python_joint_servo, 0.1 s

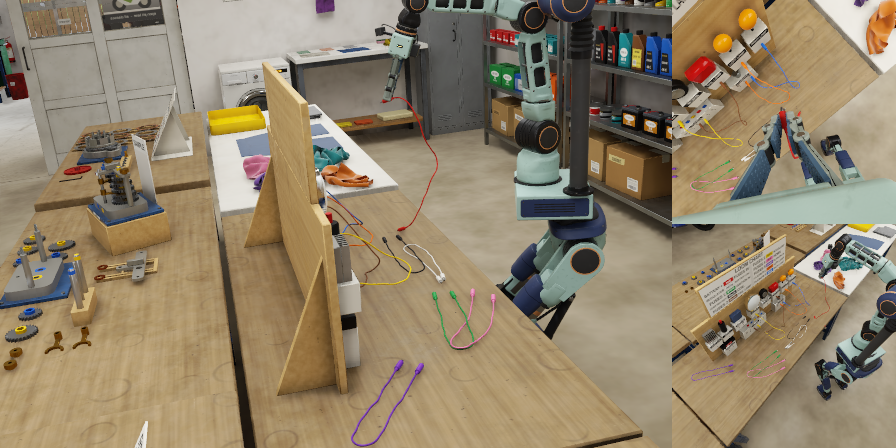R joints -35 -1 -14 83 -8 80 24, 472 125 468, 34 -1 -94, -5 -100 0, 10. Torso joints 293. Base. Camera 153 2260 855, 22 -91 -34, -97 -20 -10
arm.servo_j([-0.609, -0.014, -0.249, 1.443, -0.138, 1.396, 0.416])
arm.gripper.move(0.010)
torso.move(0.293)
base.move(0.000, 0.000, 0.000)

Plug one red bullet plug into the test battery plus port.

arm.servo_j([-0.619, 0.022, -0.228, 1.296, -0.109, 1.445, 0.299])
arm.gripper.move(0.000)
